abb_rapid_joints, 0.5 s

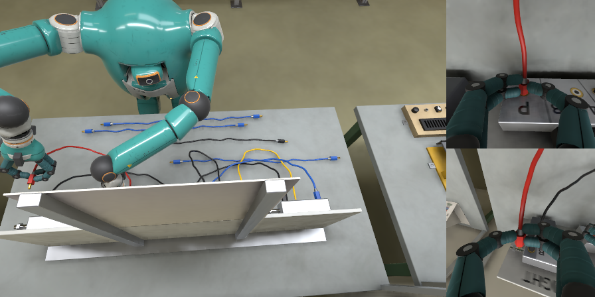R joints 117 73 -77 101 85 -97 -45, 551 -274 229, 32 -26 -91, -9 95 -30, 8, tips 0 -14 130, 12 10 130, -12 12 132. L joints 110 20 -79 56 79 -76 -31, 635 -55 67, 32 -1 -95, 4 100 0, 7, tips 0 18 131, 12 -5 133, -12 -7 134. Torso joints 437. Base. Camera 827 221 931, -43 6 -90, 7 100 3
T_ROB_R: MoveAbsJ [117.3,72.6,-77.3,101.4,85.2,-97.0,-44.8], vmax, fine, tool0;
T_ROB_R: g_MoveTo 8.0;
T_ROB_R: Set_thumb [0.0,-14.1,130.3];
T_ROB_R: Set_index [11.5,10.1,130.0];
T_ROB_R: Set_middle [-11.5,11.8,131.5];
T_ROB_L: MoveAbsJ [110.5,19.9,-79.4,55.9,78.9,-76.4,-31.0], vmax, fine, tool0;
T_ROB_L: g_MoveTo 6.7;
T_ROB_L: Set_thumb [0.0,18.0,131.3];
T_ROB_L: Set_index [11.5,-4.7,133.1];
T_ROB_L: Set_middle [-11.5,-7.1,134.1];
Set_torso [437.1];
Set_base [0.0,0.0,0.0];

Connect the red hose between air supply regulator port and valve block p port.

T_ROB_R: MoveAbsJ [117.3,72.7,-77.2,101.6,85.3,-97.1,-44.7], vmax, fine, tool0;
T_ROB_R: g_MoveTo 0.0;
T_ROB_R: Set_thumb [0.0,0.8,120.3];
T_ROB_R: Set_index [11.5,-0.2,124.1];
T_ROB_R: Set_middle [-11.5,-2.6,123.5];
T_ROB_L: MoveAbsJ [110.3,21.7,-79.3,60.1,77.8,-76.6,-28.4], vmax, fine, tool0;
T_ROB_L: g_MoveTo 0.0;
T_ROB_L: Set_thumb [0.0,-5.1,115.2];
T_ROB_L: Set_index [11.5,14.2,119.1];
T_ROB_L: Set_middle [-11.5,14.8,118.1];
Set_base [0.3,-0.1,0.0];
